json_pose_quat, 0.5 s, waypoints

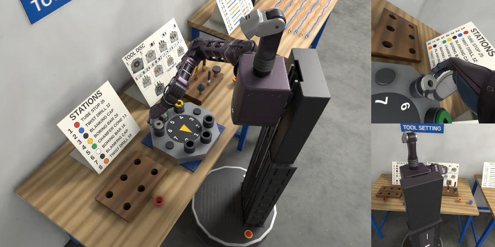R 430 -69 909, 0 0 -100, 92 39 0, 34, tips 12 14 104, 20 61 106, 5 61 105, -8 36 47, -18 35 43. Base. Camera 259 763 1997, 3 -61 -79, -100 -6 1
{"arm": {"position": [0.430, -0.069, 0.909], "rotation": [0.001, -0.553, -0.833, -0.002], "gripper": 0.034, "thumb": [0.012, 0.014, 0.104], "index": [0.020, 0.061, 0.106], "middle": [0.005, 0.061, 0.105], "ring": [-0.008, 0.036, 0.047], "little": [-0.018, 0.035, 0.043]}, "base": [0.000, 0.000, 0.000]}

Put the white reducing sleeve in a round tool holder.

{"arm": {"position": [0.430, -0.069, 0.895], "gripper": 0.019, "thumb": [0.014, 0.041, 0.097], "index": [0.018, 0.046, 0.102], "middle": [0.005, 0.047, 0.100], "ring": [-0.008, 0.035, 0.047], "little": [-0.018, 0.034, 0.044]}}
